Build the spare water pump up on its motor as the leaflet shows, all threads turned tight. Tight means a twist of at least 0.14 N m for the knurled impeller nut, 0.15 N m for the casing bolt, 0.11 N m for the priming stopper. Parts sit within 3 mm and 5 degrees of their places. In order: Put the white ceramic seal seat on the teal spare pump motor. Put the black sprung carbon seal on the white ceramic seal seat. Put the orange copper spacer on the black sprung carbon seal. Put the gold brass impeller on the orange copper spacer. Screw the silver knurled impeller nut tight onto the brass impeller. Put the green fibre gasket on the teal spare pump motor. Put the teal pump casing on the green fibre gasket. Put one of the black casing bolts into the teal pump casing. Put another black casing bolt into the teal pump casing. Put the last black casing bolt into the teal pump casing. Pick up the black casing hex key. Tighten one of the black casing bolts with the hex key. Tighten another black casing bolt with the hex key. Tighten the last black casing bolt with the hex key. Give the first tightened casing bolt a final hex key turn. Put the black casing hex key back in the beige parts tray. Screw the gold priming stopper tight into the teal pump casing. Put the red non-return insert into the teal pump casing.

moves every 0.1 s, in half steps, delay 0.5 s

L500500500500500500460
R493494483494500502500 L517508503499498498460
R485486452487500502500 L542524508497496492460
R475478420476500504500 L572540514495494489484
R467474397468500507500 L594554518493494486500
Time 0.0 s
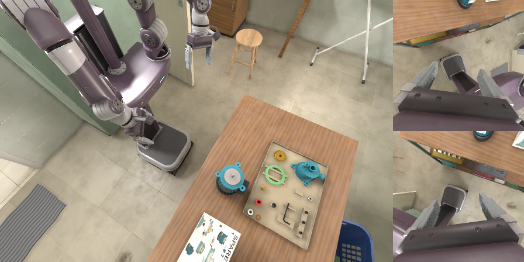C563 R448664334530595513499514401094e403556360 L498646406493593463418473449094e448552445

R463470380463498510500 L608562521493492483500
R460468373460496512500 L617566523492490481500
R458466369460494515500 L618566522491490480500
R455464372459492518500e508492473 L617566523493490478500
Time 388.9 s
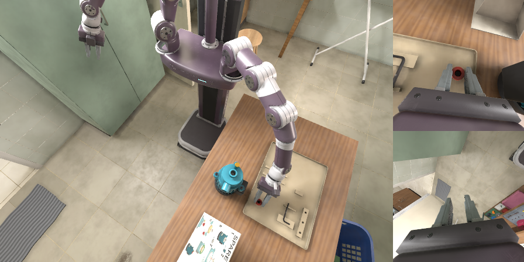C563 R370648428459591488590542511030e449558454 L573742272466571438412500548031e574641340

L461400546500510500500
L455396552501512502500
L455394555501512502500
L453394556501512502500
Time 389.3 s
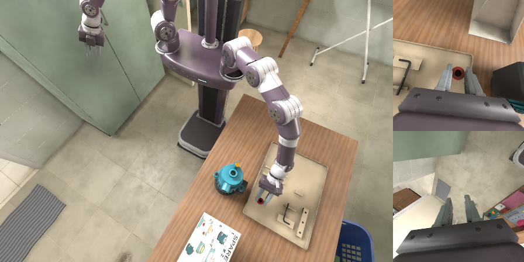C563 R370648428459591488590542511030e449558454 L571729273466571438412501548031e574627339

L454394553501512502500
L457402551501512502500
L461414546501510502500
L468428538500508500500
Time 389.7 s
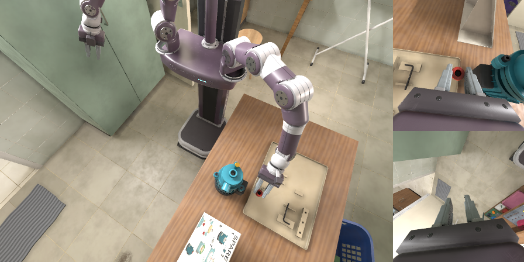C563 R370648428459591488590542511030e449558454 L565711282463571440415501553031e571604344

L476444528500508500500
L483458521
L487468516501504502500
L491482508
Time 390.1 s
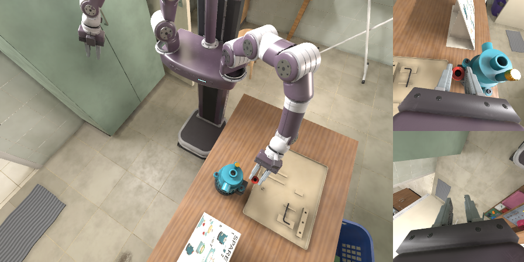C563 R370648429459591488590542511030e449558454 L555688293459571443419501559031e565584353

hold
hold
hold
hold
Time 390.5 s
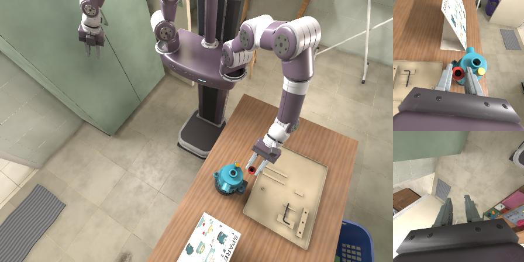C563 R370648429459591488590542511030e449558454 L551679298457571444421501562031e562576359

hold
L497468502
L491436501
L484410501
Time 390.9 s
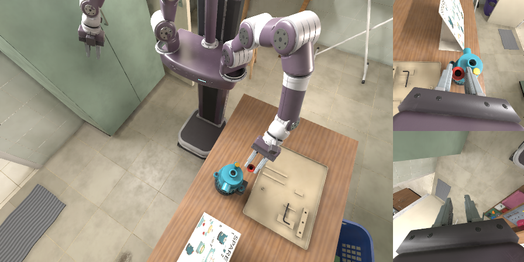C563 R370648429459591488590542511030e449558454 L550678298456571445422501562031e561576360

L474402501
L455412497
L438442491
L440504490
L454560492
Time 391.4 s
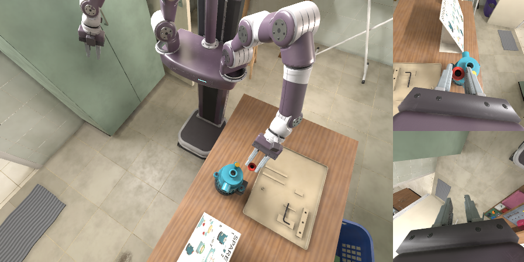C563 R370648429459591488590542511030e449558454 L548665298457571444422501562031e558569365

L473584496
L489578498e508542447
L496562501e507534457
L497548502e505528468
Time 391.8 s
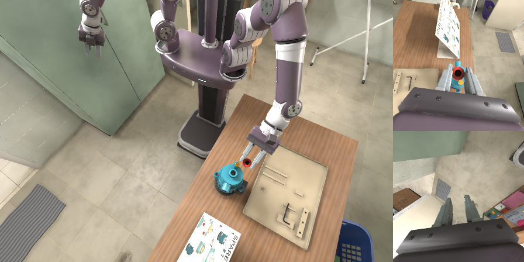C563 R370648429459591488590542511030e449558454 L537659296457571445422501562031e550563371

L498534504e503524479
L499526503e504518485
L501518502e502514489
L499516503e503512491
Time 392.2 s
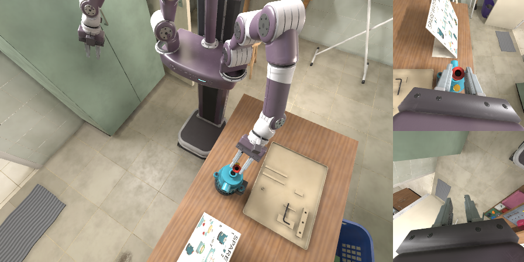C563 R370648428459591488590542511030e449558454 L534674295456571445422500562031e551571360

L501512502e502510492
L501512502e501512490
L501516502e502512489
L499518503
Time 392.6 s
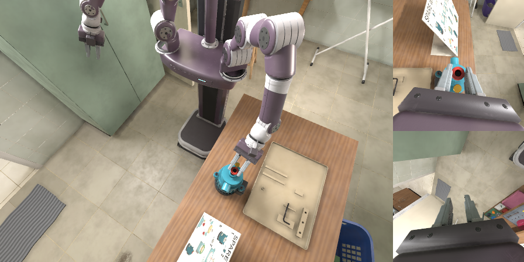C563 R370648429459591488590542511030e449558454 L534679295456571445422501562031e551575357

L500516500
L500512500
L499506503
hold
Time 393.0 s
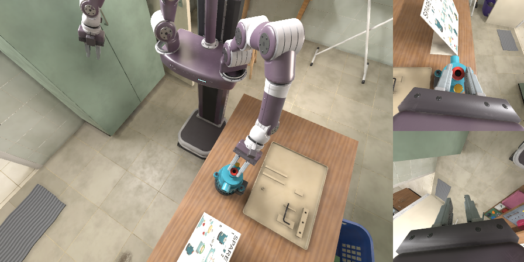C563 R370648429459591488590542511030e449558454 L534683295456571445422501562031e552578355

hold
hold
L501498502500500500515
hold
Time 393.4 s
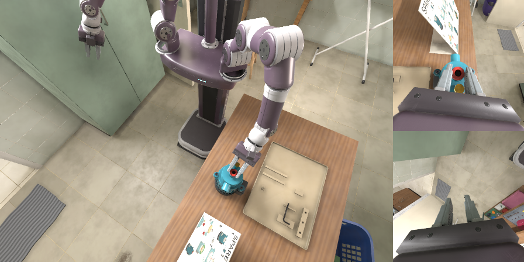C563 R370648429459591488590542511030e449558454 L534685295456571445422501562031e552580353

hold
hold
hold
hold
L499492503
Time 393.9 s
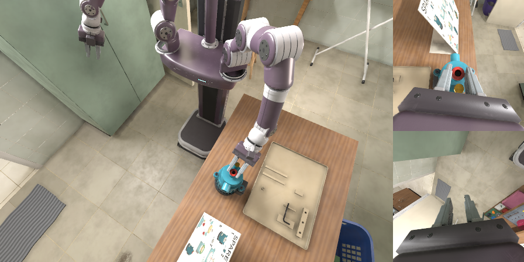C563 R370648429459591488590542511030e449558454 L534685295457571445422501562046e552580353

L502480506
L506468508
L508456512
L512444518
L522432529
L529422536
L530418540
